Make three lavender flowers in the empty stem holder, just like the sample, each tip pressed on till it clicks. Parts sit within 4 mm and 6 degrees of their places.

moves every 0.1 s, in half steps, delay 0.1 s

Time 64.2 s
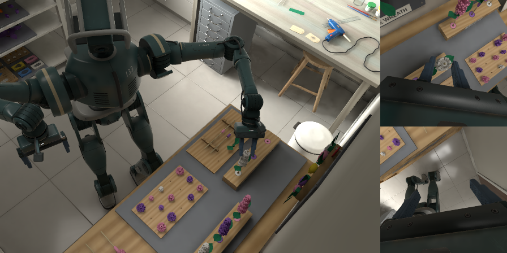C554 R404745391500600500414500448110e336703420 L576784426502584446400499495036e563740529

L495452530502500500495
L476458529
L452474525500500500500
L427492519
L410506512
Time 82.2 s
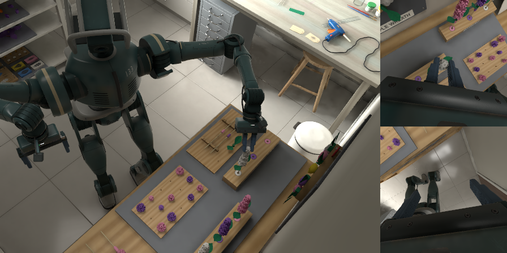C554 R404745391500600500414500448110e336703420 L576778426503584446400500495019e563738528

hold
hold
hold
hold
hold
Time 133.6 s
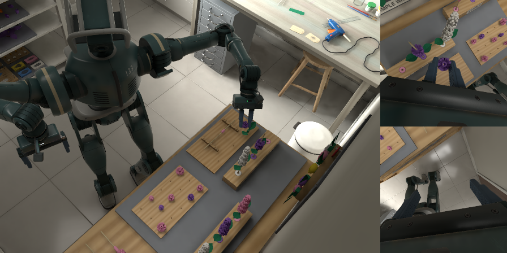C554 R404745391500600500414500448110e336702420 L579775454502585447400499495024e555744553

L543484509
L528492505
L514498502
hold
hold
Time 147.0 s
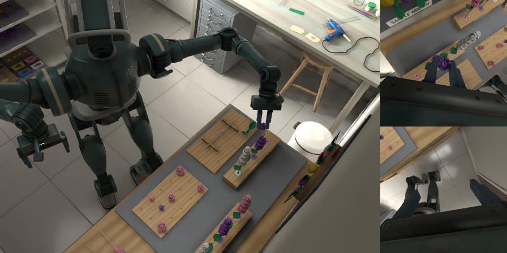C554 R404745391500600500414500448110e336703420 L594773448502585447400499495024e560740541

L508518494e501500496
L502526499
L500532500
L500534502
L500534502
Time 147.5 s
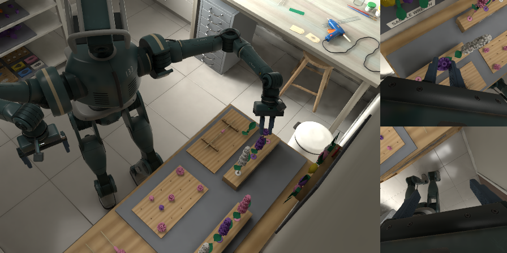C554 R404745391500600500414500448110e336703420 L596779446503585447400500495024e560741541

L500530502
L500522500
L500512500
L500504500500500500512
hold
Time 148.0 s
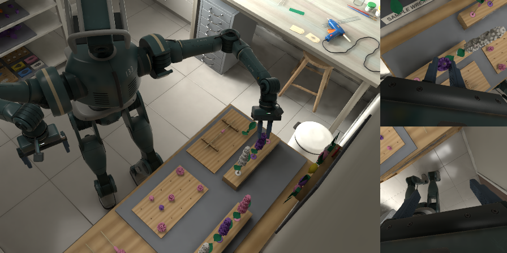C554 R404745391500600500414500448110e336703420 L596785446503585447400500494024e560742542

hold
hold
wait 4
L500498500
hold
hold
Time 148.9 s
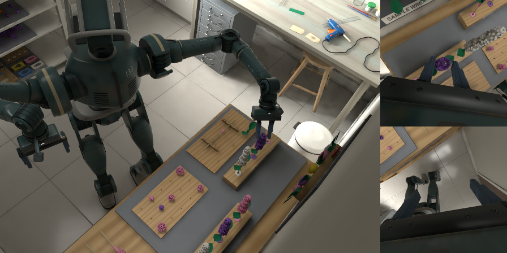C554 R404745391500600500414500448110e336703420 L596785446503585447400500494036e560742542

hold
L500492506
L499480512
L498462522
L492452531500500500495
L476458531
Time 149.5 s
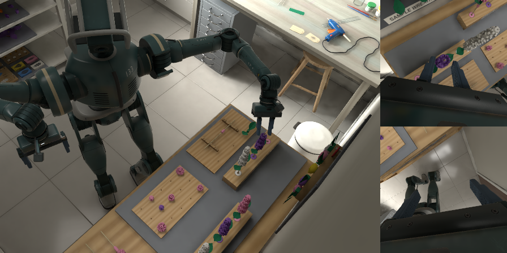C554 R404745391500600500414500448110e336703420 L595779450503585447400500495036e559742545

L457474524
L432490518
L413502511
L405516490
L408530464
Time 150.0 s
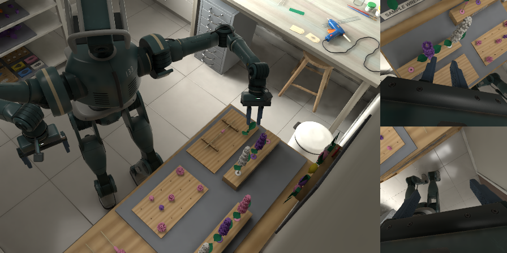C554 R404745391500600500414500448110e336703420 L578775455503584447400500494031e555745554

L417538446
L424542435
L427544432
L427544432e523482434
L427542432e523480427
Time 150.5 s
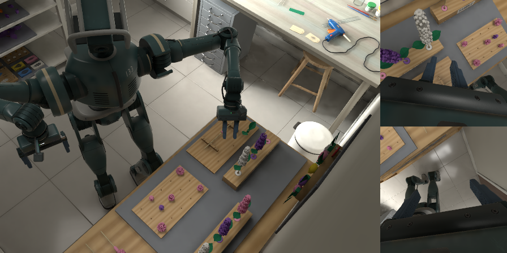C554 R404745391500600500414500448110e336703420 L556786439502585447400499495031e560742541

L427542432
L424544433
L425544431
L427542432
L426542434e497502398
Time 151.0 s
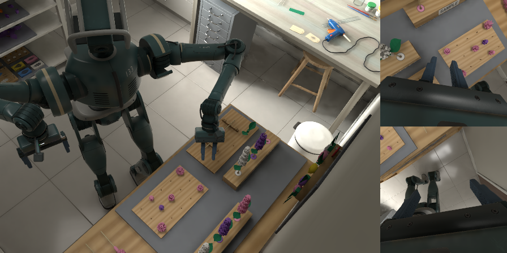C554 R404745391500600500414500448110e336703420 L535798421502585447400499495031e564740514

L426542434
L427540432
L424542433
L424542433e464524398
Re500498500 L426542434e458524405
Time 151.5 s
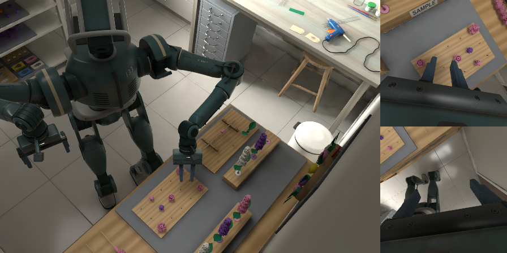C554 R404745391500600500414500448110e336703420 L515810403502585448400499495031e557745485

Re498498500 L428540436e452526413
L438536445e454526428
L448530454e459526444
L465520468e469516461
L478512480
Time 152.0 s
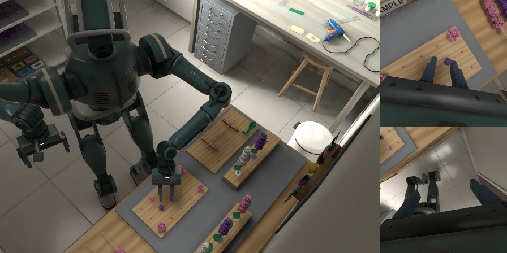C554 R404745391500600500414500448110e336703420 L498819388503585448400500495031e545751467

L490506491
hold
hold
L502510500
L502524500
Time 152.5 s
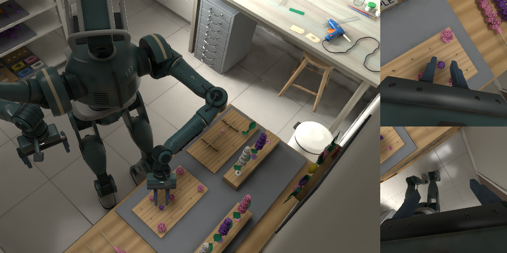C554 R404745391500600500414500448110e336703420 L496821386502585447400500495031e544752466

L502540500500502500500
L500548502
L500544502
L500532500
L500516500
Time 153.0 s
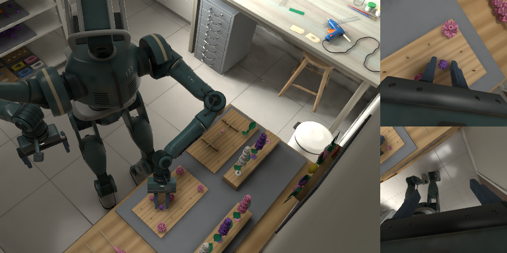C554 R404745391500600500414500448110e336703420 L496831386502585448400500496031e543759466

hold
hold
L500498500500500500495
hold
L500500500500500500495
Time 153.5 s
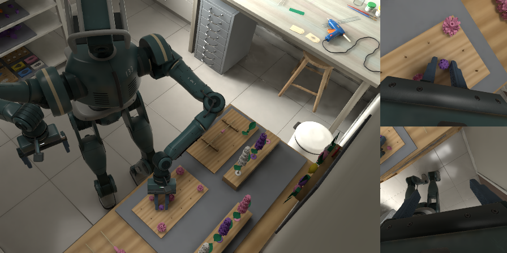C554 R404745391500600500414500448110e336703420 L496833387502585448400500496026e543759466

L500500500500500500495
L500500500500500500495
L500500500500500500495
hold
L500500500500500500495
L500500500500500500495
L500500500500500500504
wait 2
L500490500
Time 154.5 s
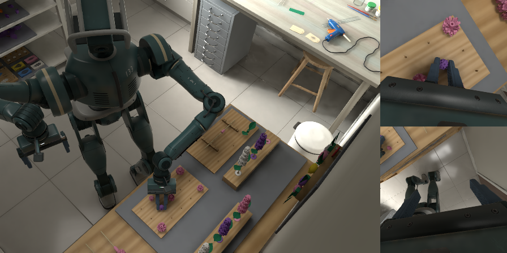C554 R404745391500600500414500448110e336703420 L496833387502585448400500496018e543759466

L502476500
L505456503e509472504
L510442509e517460513
L527440523e528458528
L545444541e541460550
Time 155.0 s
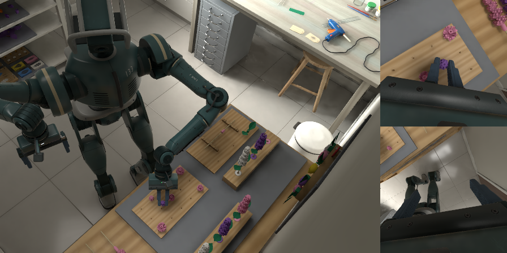C554 R404745391500600500414500448110e336703420 L499821389502585447400500496018e547751469

L563450553e550462571
L571456560
L575460562
L575458562
L573458562e530474594
